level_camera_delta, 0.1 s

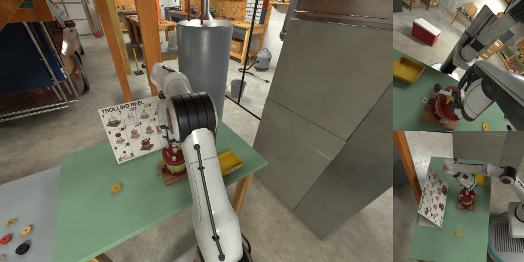R -76 524 576, 2 100 -2, 34 -2 -94, 7, tips 25 46 155, 25 87 157, 9 61 105, -14 57 94, -30 55 84. Base. Camera 722, 0 63 77, 100 0 0

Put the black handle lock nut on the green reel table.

R500508501498543501499t500500500i500499500m500500501r500500499l500500500 B500500500
